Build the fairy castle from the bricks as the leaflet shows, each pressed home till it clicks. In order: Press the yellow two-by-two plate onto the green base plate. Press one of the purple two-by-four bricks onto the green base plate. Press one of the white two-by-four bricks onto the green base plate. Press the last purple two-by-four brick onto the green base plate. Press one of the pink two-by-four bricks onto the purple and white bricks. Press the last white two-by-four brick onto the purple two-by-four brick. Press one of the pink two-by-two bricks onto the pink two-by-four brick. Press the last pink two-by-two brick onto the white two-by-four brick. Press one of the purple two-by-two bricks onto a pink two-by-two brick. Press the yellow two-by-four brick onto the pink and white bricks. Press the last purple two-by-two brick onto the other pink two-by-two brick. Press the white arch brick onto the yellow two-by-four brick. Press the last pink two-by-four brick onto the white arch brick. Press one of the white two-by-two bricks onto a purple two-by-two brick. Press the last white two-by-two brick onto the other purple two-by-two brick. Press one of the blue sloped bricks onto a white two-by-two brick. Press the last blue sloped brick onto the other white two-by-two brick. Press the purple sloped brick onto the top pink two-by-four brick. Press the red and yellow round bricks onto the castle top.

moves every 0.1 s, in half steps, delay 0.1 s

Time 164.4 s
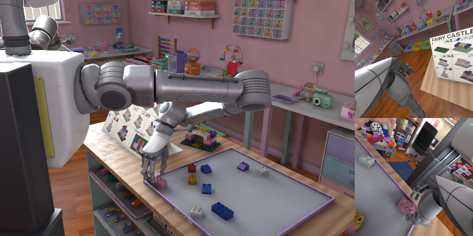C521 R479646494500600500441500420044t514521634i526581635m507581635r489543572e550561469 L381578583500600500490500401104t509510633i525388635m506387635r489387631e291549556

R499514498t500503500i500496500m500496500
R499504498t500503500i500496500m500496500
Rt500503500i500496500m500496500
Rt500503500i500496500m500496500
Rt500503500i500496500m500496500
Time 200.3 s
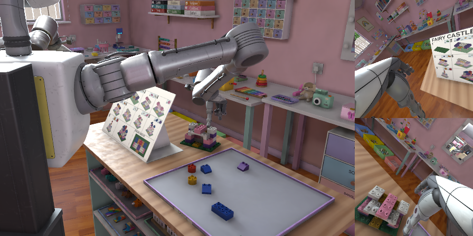C521 R537625574499600500562500579061t510497635i516603636m506547581r489543571e545531478 L381578583500600500490500401104t509510633i525388635m506387635r489387631e291549556

R535488403500518500500t501503499i500490500
R525500401500520500500t501506500i500490500
R511510402500520500500t502509500i500495500
R492522403498522501500t502510500i500496500
R476530405498522501500t501505500i500499500
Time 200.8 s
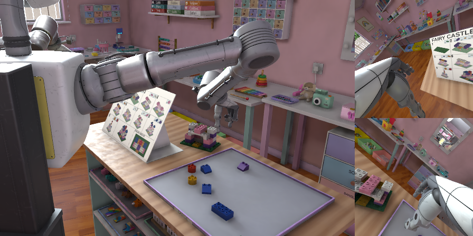C521 R545624550500600501574499568043t511507634i517587636m506547581r489543571e547528457 L381578583500600500490500401104t509510633i525388635m506387635r489387631e291549556

R459536410499520498500t500508500i501487499m500500498r500500499
R449538416499520498500t500499500i500499500m500500499r500500501
R440542425498518501500t500501500
R440542438498516501500t500501500i500501500m500500501r500500501
R453534455498510501500i499502500
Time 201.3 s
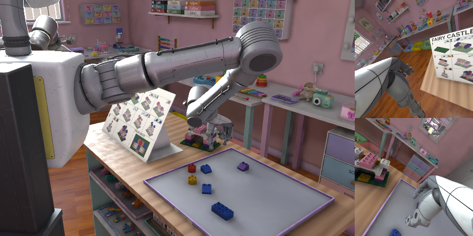C521 R535633527500600501585499553035t512514634i517583636m506547579r489543572e547529451 L381578583500600500490500401104t509510633i525388635m506387635r489387631e291549556

R467524470498506501500
R476520478498506501500e503504533
R478516481i500501500e499496541
R483510488500502500500e498492537
R490508490500502500500
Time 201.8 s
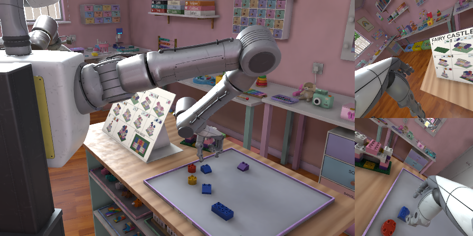C521 R526640519500600500589500546034t513516634i516585636m506547580r489543572e547531459 L381578583500600500490500401104t509510633i525388635m506387635r489387631e291549556

R495506494
R496502495
hold
hold
R499498498
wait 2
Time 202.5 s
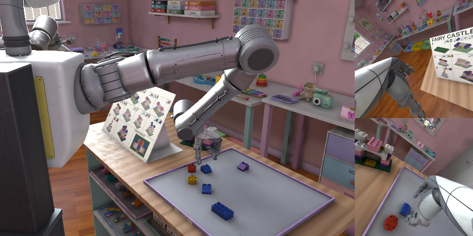C521 R525642518500600500589500546034t513516634i516585636m506547580r489543572e547531461 L381578583500600500490500401104t509510633i525388635m506387635r489387631e291549556

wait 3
R495510496t500503500i500496500
R491524494t501504500i500495500
R494534495t501504500i500495500e503526533
R496536498t501504500i500496500e505530526
R498526497t500499500i500499500e503524518
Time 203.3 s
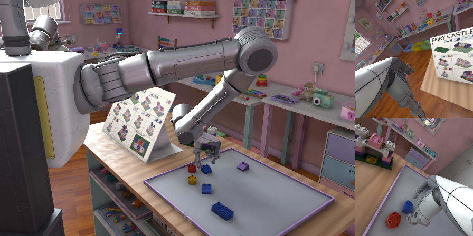C521 R524646518500600500589500546028t513519634i516581636m507547580r489543572e548533466 L381578583500600500490500401104t509510633i525388635m506387635r489387631e291549556

R498512497t500507499i501491499m500500499r500500499e502514509
R499502498t500501500i500499500m500501500
Rt500504499i500496499m500501500
Rt500499500i499503500m500500501
hold
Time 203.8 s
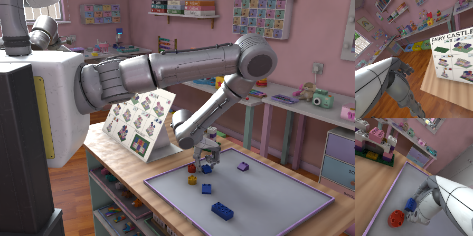C521 R524650518500600500589500546021t514524634i517576635m507547580r489543571e548537468 L381578583500600500490500401104t509510633i525388635m506387635r489387631e291549556

Rt500500501i500500501
Rt501504500i500496500
Rt501505500i500495500
Rt501505500i500494500
Rt501504500i500495500
Rt500499500i500499500
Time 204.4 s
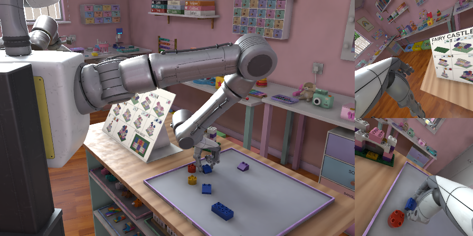C521 R524650518500600500589500546017t515527634i516574636m507547580r489543571e548537468 L381578583500600500490500401104t509510633i525388635m506387635r489387631e291549556

Rt501515496i502484495m500500498r500500499
Rt503532488i505468487m500500496r500500497
Rt505543481i507459480r500500497
Rt505541481m500500497r500500497
Rt505541481i505460479m500500497r500500497
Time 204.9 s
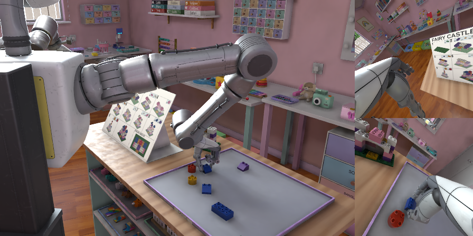C521 R524650518500600500589500546013t515530633i519571635m507547577r489543568e548537468 L381578583500600500490500401104t509510633i525388635m506387635r489387631e291549556

Rt505540481i506459479m500500497r500500497
Rt505540482m500500497r500500497
Rt505540481m500500497r500501497
R499494498t505540482m500500497r500501497
R503486500t505540481m500500497e501500484
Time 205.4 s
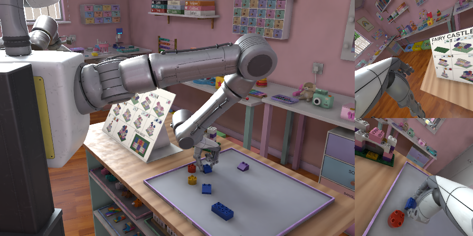C521 R524650518500600500589500546012t515531633i517571635m507547572r489544564e548537468 L381578583500600500490500401104t509510633i525388635m506387635r489387631e291549556

R507476502t505540481m500500497r500501498
R515468506t505540481m500501498
R518466511t505540482m500501498r500502499
R513476508t505540482m500501499
Rt505540482
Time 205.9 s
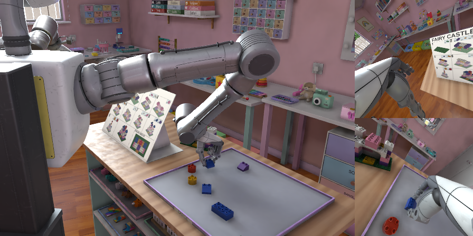C521 R527645519500600500589500546013t515531633i517571635m507548568r489545561e548533461 L381578583500600500490500401104t509510633i525388635m506387635r489387631e291549556

Rt505540481
Rt505540481
R499498498500498500500t505540482
R504494502500494500500t505540482
R510488507500490500500t505540482e498498481
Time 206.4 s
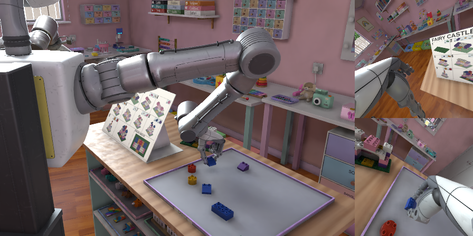C521 R528644520500600500588500547013t515531633i517571635m507548568r489546561e548533460 L381578583500600500490500401104t509510633i525388635m506387635r489387631e291549556

R514482515502480499500t505540481e498494471
R515478519500470500500t505540481
R511476522500464500500t505540482
R508474524502462499500t505540482
R505476524502460499500t505540482
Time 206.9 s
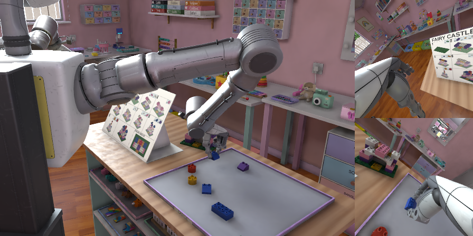C521 R532639525500600500575500566013t515531633i517571635m507548568r489546561e547530452 L381578583500600500490500401104t509510633i525388635m506387635r489387631e291549556

R503478523500460500500t505540482
R501480524501460502500t505540482
R501480524501460502500t505540482
R500482523500460500500t505540482
R499482521502460499500t505540482
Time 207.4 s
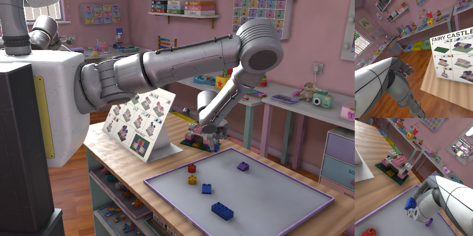C521 R533634532500600499546501589013t515531633i517571635m507548568r489546561e546526446 L381578583500600500490500401104t509510633i525388635m506387635r489387631e291549556

R497484522503462500500t505540482
R497484522501462502500t505540482
R495484524500460500500t505540482
R494484522500460500500t505540482
R494484522501460502500t505540482
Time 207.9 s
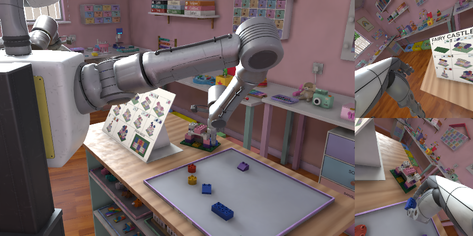C521 R532631538500600500512500599013t515531633i517571635m507548568r489546561e545525445 L381578583500600500490500401104t509510633i525388635m506387635r489387631e291549556

R494484522501460502500t505540482
R495486524500462500500t505540482
R495486524500462497500t505540482
R494488522500462497500t505540482
R493488520499462498500t505540482
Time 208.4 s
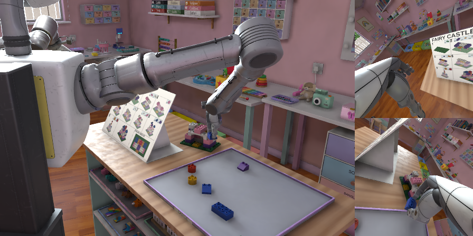C521 R532627545500600500477500597013t515531633i517571635m507548568r489546561e546525448 L381578583500600500490500401104t509510633i525388635m506387635r489387631e291549556

R490488520500462500500t505540482
R490488520500460500500t505540482
R490488520499460498500t505540482
R489488521497458500500t505540482
R488490524498458501500t505540482
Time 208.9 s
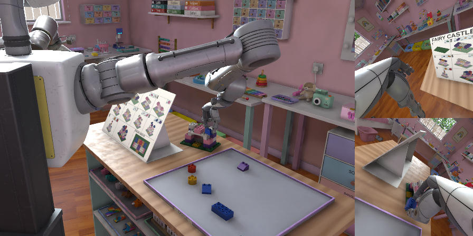C521 R530625551501600500445500583013t515531633i517571635m507548568r489546561e546527456 L381578583500600500490500401104t509510633i525388635m506387635r489387631e291549556

R489490526500460500500t505540482
R490490523500460500500t505540482e500512553
R491490522500460500500t505540482
R491490524500460500500t505540482
R490492523499460498500t505540482
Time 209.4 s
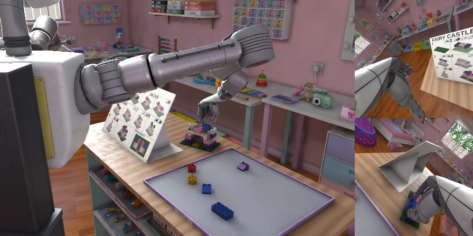C521 R528623557500600500418500557013t515531633i517571635m507548568r489546561e547530468 L381578583500600500490500401104t509510633i525388635m506387635r489387631e291549556

R491494524499460498500t505540482
R489494526500462500500t505540482
R488494524498462501500t505540482
R489492526500460500500t505540482
R489494526500460500500t505540482
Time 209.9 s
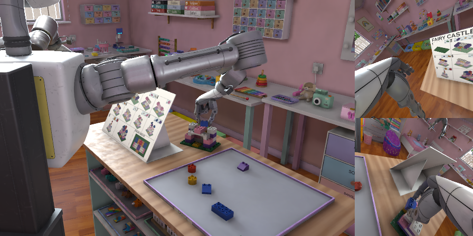C521 R525622564500600500403500525013t515531633i517571635m507548568r489546561e546535481 L381578583500600500490500401104t509510633i525388635m506387635r489387631e291549556

R488496524499460498500t505540482e482518566
R488496524499460498500t505540482e480516566
R488496527502460499500t505540482e478518567
R488498527500462500500t505540482
R488498527499462498500t505540482
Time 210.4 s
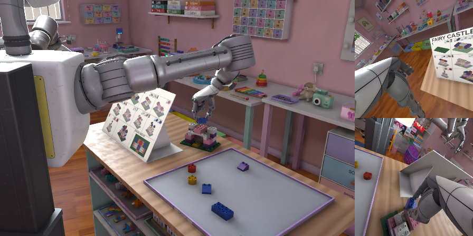C521 R523621571499600500401500488013t515531633i517571635m507548568r489546561e542539496 L381578583500600500490500401104t509510633i525388635m506387635r489387631e291549556

R488498527499460498500t505540482
R485498526502460499500t505540482
R485500526502460499500t505540482
R486500528499460498500t505540482
R486502528499460498500t505540482e454518565
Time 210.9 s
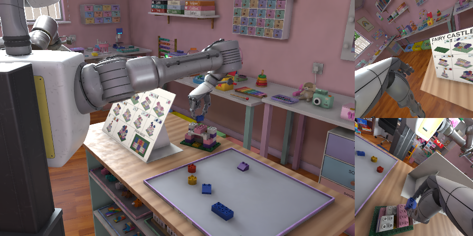C521 R520621579500600500412500453013t515531633i517571635m507548568r489546561e535544511 L381578583500600500490500401104t509510633i525388635m506387635r489387631e291549556

R485504529502462499500t505540482e452510566
R485504529502462499500t505540482e450510566
R486504528499462498500t505540482
R487506525499466498500t505540482
R489506521500472497500t505540482
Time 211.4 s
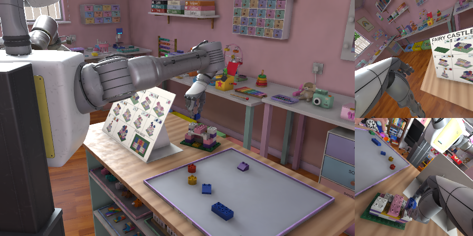C521 R517623587499600500433499426013t515531633i517571635m507548568r489546561e523548526 L381578583500600500490500401104t509510633i525388635m506387635r489387631e291549556

R491502514502480499500t505540482
R495500506502488499500t505540482
Rt505540482
R499498498499498498500t505540482
Rt505540482
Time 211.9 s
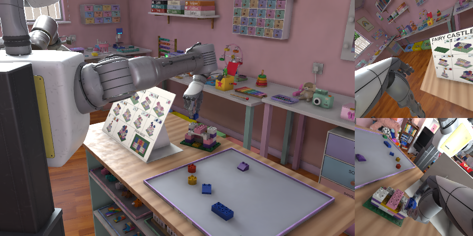C521 R516624590500600500443500418013t515531633i517571635m507548568r489546561e518550531 L381578583500600500490500401104t509510633i525388635m506387635r489387631e291549556

R496498498t505540482
R496498498502500499500t505540482
Rt505540482
Rt505540482
Rt505540482
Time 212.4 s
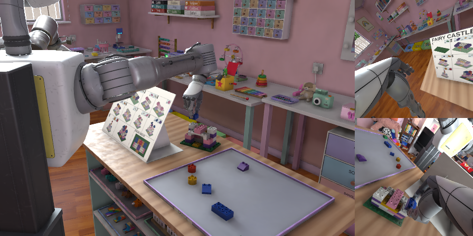C521 R516624591500600500443500418013t515531633i517571635m507548568r489546561e517550532 L381578583500600500490500401104t509510633i525388635m506387635r489387631e291549556

Rt505540482
R498502497t505540482
R498512494t505540482
R497520492t505540482
R496524495t505540482
R498520497t505540482
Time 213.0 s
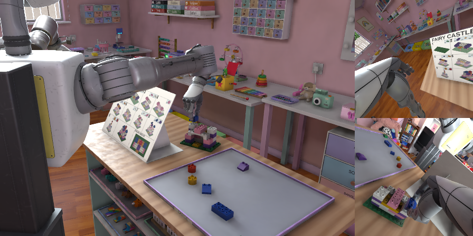C521 R515627590501600500443500418013t515531633i517571635m507548568r489546561e518552531 L381578583500600500490500401104t509510633i525388635m506387635r489387631e291549556

R498514497t505540482
R498508497t505540482
Rt505540482
Rt505540482
Rt505540482
Rt505540482
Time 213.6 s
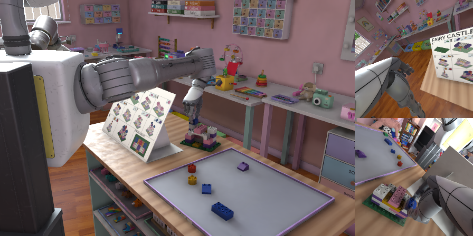C521 R515630590501600500443500418013t515531633i517571635m507548568r489546561e517554532 L381578583500600500490500401104t509510633i525388635m506387635r489387631e291549556

R498504497t505540482
R498512497t505540482
R498520497t505540482
R499526496t505540482
R498524497t505541481
R498524497t505541482
Rt505541481i507460480e487510510
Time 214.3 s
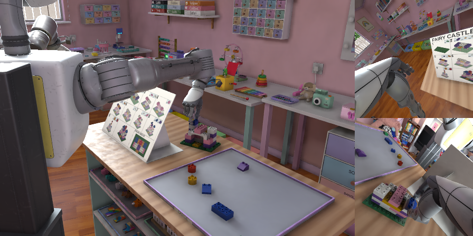C521 R515632590501600501443501418013t515530633i517571635m507548568r489546561e516555532 L380578583500600500490500401104t509510633i525388635m506387635r489387631e291549556

Rt505541481
Rt505541481
Rt505541481
R498518497t503526491i504474490
R498508497t500505499i500495499
R499500498t500499500i500501500
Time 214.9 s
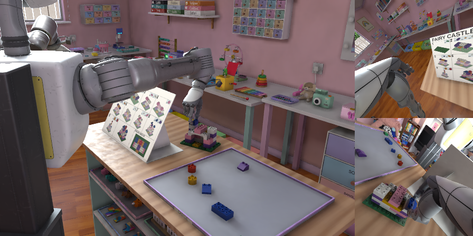C521 R515632590501600500443501418014t515530633i517571635m507548568r489546561e516554533 L380578583500600500490500401104t509510633i525388635m506387635r489387631e291549556

R499500498
R498498497i501500500
Rt500499500i501500500
R498494497t499497500i500503500
R498482497t498491500i499509500m500499505r500498504
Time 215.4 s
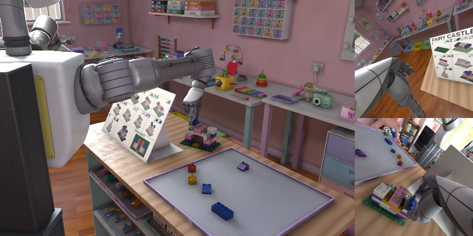C521 R515632590500600500443500418017t515527633i517574635m507548568r489546561e517554532 L381578583500600500490500401104t509510633i525388635m506387635r489387631e291549556

R499466496t498488500i499512500m500498508r500499506
R500448490500502500500t499491500m500499509r500499506
R499442476500506500500t499496500i500503500m500500507r500499506
R500450447500514500500r500498505e547458449
R504464419501522502500m500500502r500499503e566456422
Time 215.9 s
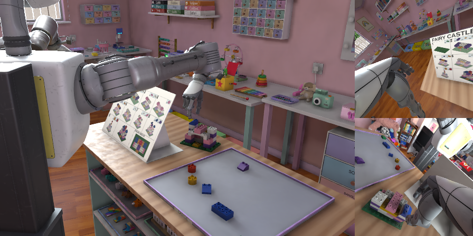C521 R515621587501600500441501419034t513516634i516585635m507547578r489544569e521548528 L380578583500600500490500401104t509510633i525388635m506387635r489387631e291549556

R505478398500528503500m500500501e571464406
R505490388498532501500e567470396
R504498386498534501500e557472394
R504500389500532503500e547472394
R504508389500532503500
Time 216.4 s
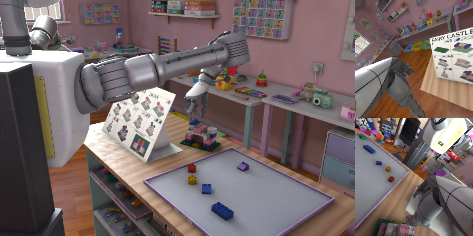C521 R517618561501600501422501437034t513516634i516585635m507547580r489543571e539537502 L381578583500600500490500401104t509510633i525388635m506387635r489387631e291549556

R504514389498532501500
R504522389498532501500r500500501
R505526391500532503500
R505526391500532503500
R503526392498530501500
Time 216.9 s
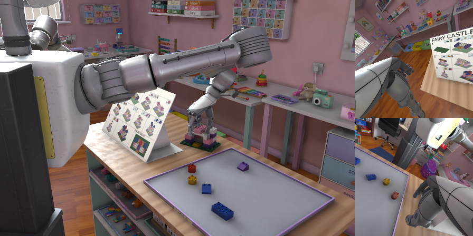C521 R519623533501600501407501462034t513516634i516585635m507547580r489543572e547531473 L381578583500600500490500401104t509510633i525388635m506387635r489387631e291549556

R503526392498530501500
R503526392498530501500
R503526392500530500500
R503530395500530500500
R504536399500530500500e483480438
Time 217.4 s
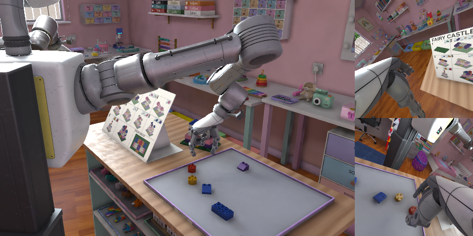C521 R520630505500600500401500489034t513516634i516585635m507547580r489543572e545524448 L381578583500600500490500401104t509510633i525388635m506387635r489387631e291549556

R504540412500526500500
R501538429500520500500
R502532446498514501500
R501522464500508500500
R500512480500504500500
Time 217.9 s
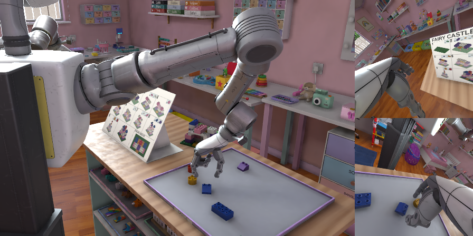C521 R521640486500600500400500508034t513516634i516585635m507547580r489543572e542520437 L381578583500600500490500401104t509510633i525388635m506387635r489387631e291549556

R498504491
R498500494
hold
R499498498500502500500
hold
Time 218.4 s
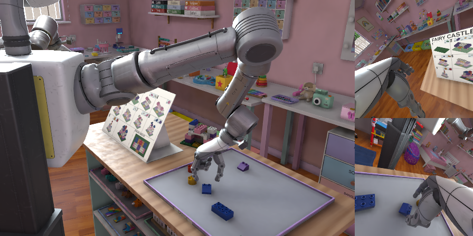C521 R521642484500600500400500510034t513516634i516585635m507547580r489543572e541520437 L381578583500600500490500401104t509510633i525388635m506387635r489387631e291549556

hold
R499512498t500502500i500498500
R499526498t501504500i500495500
R498536501500502500500
R498536501i500496500
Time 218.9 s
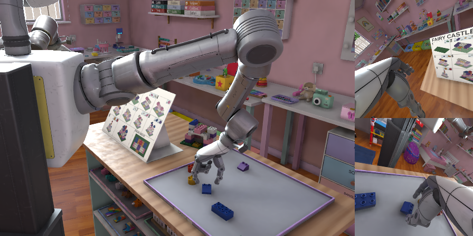C521 R522645484500600500401500511030t513518634i516582635m507547580r489543572e542521439 L381578583500600500490500401104t509510633i525388635m506387635r489387631e291549556

R499526498t501503500i500496500
R498512497
R496504498t501503500i500497500
Rt501503500i500496500
hold
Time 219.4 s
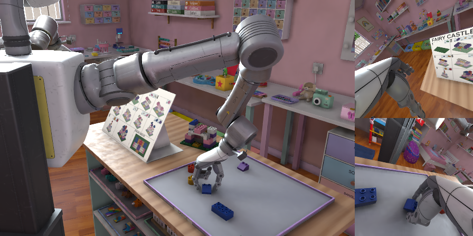C521 R521651484500600500401500511023t514522634i517577635m507547580r489543572e544524444 L381578583500600500490500401104t509510633i525388635m506387635r489387631e291549556

Rt501503500i500496500
Ri499497500
Rt500503500i499496500
R499496498i500496500
R499492498t500503501i500495500
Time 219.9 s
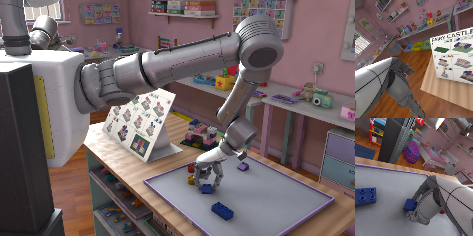C521 R521651484500600500401500511017t515526634i516572635m507547580r489543572e544524444 L381578583500600500490500401104t509510633i525388635m506387635r489387631e291549556

R499484498t500507499i501493498r500500499
R498474497t502524493i504477492m500500497r500500497
R496464498t504539484i507464482
R499460498t505542482i508461480m500500496r500500497
R499472498t505542482i508459479m500500497r500500497
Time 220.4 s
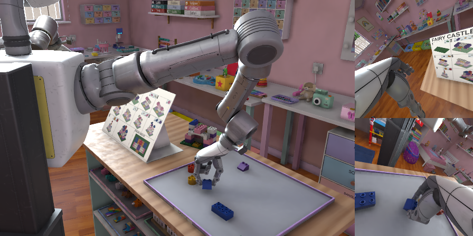C521 R521645484500600500401500511013t515529634i517570635m507547577r489543569e543522440 L381578583500600500490500401104t509510633i525388635m506387635r489387631e291549556

Rt505541482m500500497r500500497
Rt505541482m500500497r500500497
Rt505541482m500500497r500500497
R497496500t505541482m500500497r500501497
R498488504500498500500t505541482m500500497r500501497
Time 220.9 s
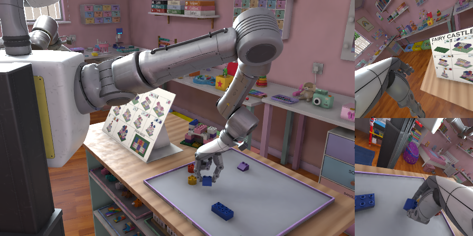C521 R522642484500600500401500511013t515529634i516570635m507547572r489544564e542520437 L381578583500600500490500401104t509510633i525388635m506387635r489387631e291549556

R500476513500494500500t505541482m500500497
R503462538500486500500t505541482m500501498r500501498
R507456562502480499500t505541482m500501498
R511458584499472498500t505541482m500501499r500501499
R511462594499468498500t505541482r499501499
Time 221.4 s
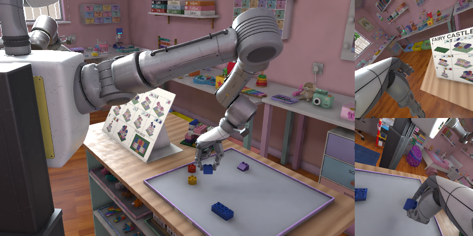C521 R523635494500600500400500500013t515529634i516570635m507548568r489545561e542520439 L381578583500600500490500401104t509510633i525388635m506387635r489387631e291549556

R513466600500466500500t505541482
R512468602500464500500t505541482
R512468602500464500500t505541481
R512468602502466499500t505541481
R512468602502466499500t505541482
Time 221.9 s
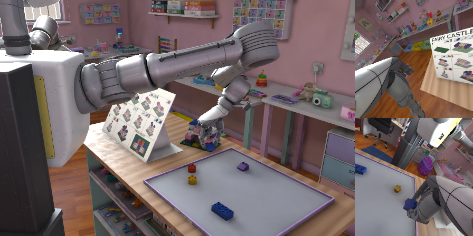C521 R527626521500600499405499468013t515529634i516570635m507548568r488546560e547528458 L381578583500600500490500401104t509510633i525388635m506387635r489387631e291549556

R512470602502464499500t505540482e494524608
R513470603502464499500t505541482
R513470603500464497500t505541482
R512482602499466498500t504541482
R512494602500464500500t504541482
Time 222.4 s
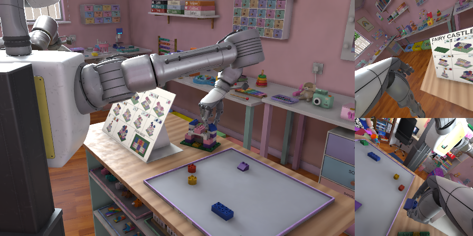C521 R531619548500600500420499440013t515529634i516570635m507548568r488546560e545534485 L381578583500600500490500401104t509510633i525388635m506387635r489387631e291549556

R513506600502464499500t504541482e452536622
R513516596502468496500t504541482
R509520581502472496500t504541482
R507522562500478497500t504541482
R506518538500486497500t504541482
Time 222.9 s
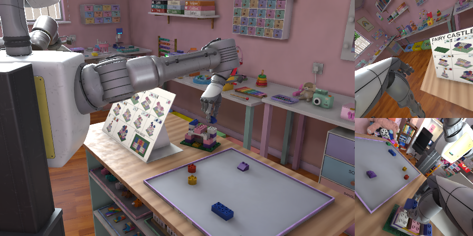C521 R534622573499600499441499420013t515529634i516570635m507548568r488546560e533544513 L381578583500600500490500401104t509510633i525388635m506387635r489387631e291549556

R503512520503492498500t504541482
R500506507503496498500t504541482
Rt504541482
Rt504541482
R499498498t504541482
Rt504541482
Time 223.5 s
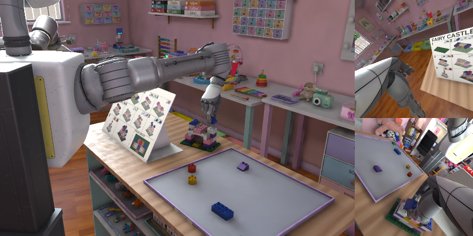C521 R535624577500600500445500416013t515529634i516570635m507548568r488546560e528548521 L381578583500600500490500401104t509510633i525388635m506387635r489387631e291549556

Rt504541482
Rt504541482
Rt504541482
R496496495t504541482
Rt504541482
Rt504541482
Rt504541482
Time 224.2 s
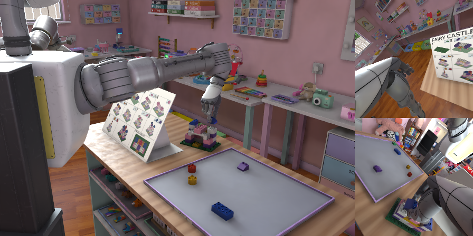C521 R535624577500600500445500416013t515529634i516570635m507548568r488546560e528548520 L381578583500600500490500401104t509510633i525388635m506387635r489387631e291549556

Rt504541482
Rt504541482
R498502497500498500500t504541482
R498514497500494500500t504541482
R498522497t504541482
R496524498t504541482
R497518500t504541482
